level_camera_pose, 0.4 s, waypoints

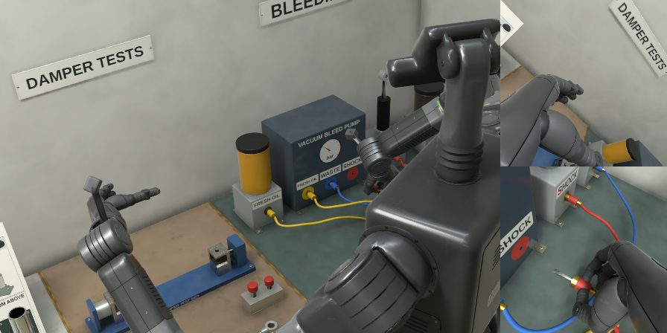R 251 1072 1477, -29 94 19, 81 13 57, 2, tips 17 35 106, 18 59 108, 6 45 63, -10 42 57, -22 42 51. L -298 737 1074, 49 17 86, 87 -21 -45, 96, tips 15 12 123, 21 -106 124, 4 -106 125, -13 -107 122, -28 -104 102. Base. Camera 1124, -5 54 84, 100 8 0
R563768619471594519581513557002t500500500i500500500m500500500r500500500l500500500 L425684518549517586587479455096t500500500i500500500m500500500r500500500l500500500 B500500500

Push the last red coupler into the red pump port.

R561771629473594521585513551000t503520487i505479485 L425684519
